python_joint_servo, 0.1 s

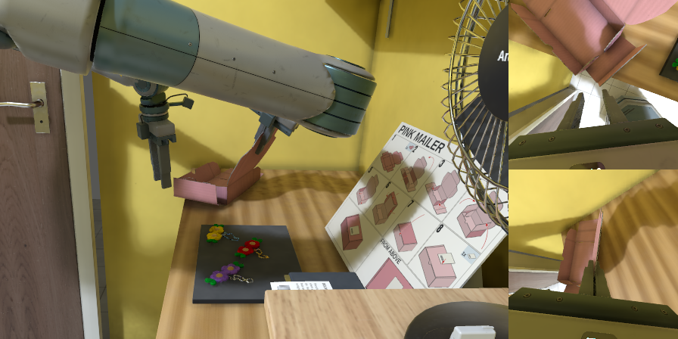R joints 67 48 -68 85 -95 58 34, 762 -259 150, 39 45 -80, 5 -88 -48, 2. L joints 86 6 -107 88 -101 72 52, 614 -57 67, 14 1 -99, -53 -84 -8, 44. Torso joints 747. Base. Camera -209 -675 416, 88 38 -30, 41 -91 5
right.servo_j([1.169, 0.834, -1.189, 1.485, -1.658, 1.004, 0.600])
right.gripper.move(0.002)
left.servo_j([1.509, 0.113, -1.861, 1.530, -1.771, 1.258, 0.910])
left.gripper.move(0.044)
torso.move(0.747)
base.move(0.000, 0.000, 0.000)

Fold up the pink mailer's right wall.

right.servo_j([1.163, 0.835, -1.192, 1.490, -1.672, 0.993, 0.603])
right.gripper.move(0.000)
left.servo_j([1.509, 0.112, -1.862, 1.530, -1.772, 1.258, 0.911])
